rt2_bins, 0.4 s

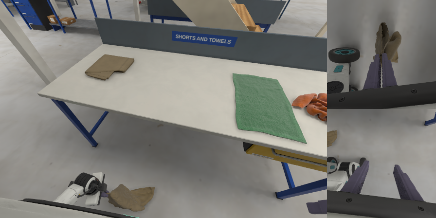R 237 -414 925, 5 0 -100, -13 -99 0, 60. L 228 346 510, 0 0 -100, 97 24 0, 5. Base. Head 9 49. Camera 147 12 1366, 65 10 -75, 15 -99 0

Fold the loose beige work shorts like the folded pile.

0 134 130 127 127 125 131 135 142 128 149 128 128 84 255 128 128 128 128 128
